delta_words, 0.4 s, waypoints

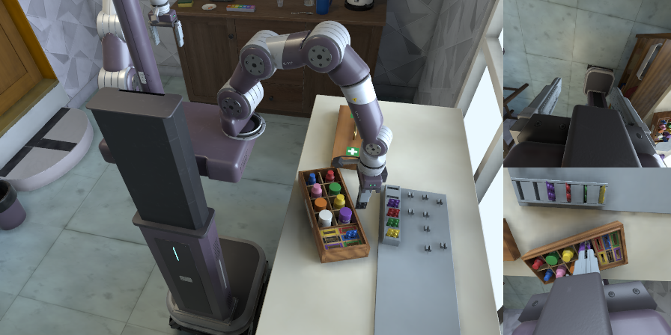R 269 877 709, 0 100 1, -3 1 -100, 3. L -378 707 1400, 0 100 0, 96 0 -26, 94. Base. Camera 1045, -5 72 69, 100 7 0

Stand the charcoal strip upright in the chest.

R left 76 down 16 near 53 ccw 7 open 2 L right 0 B500500500
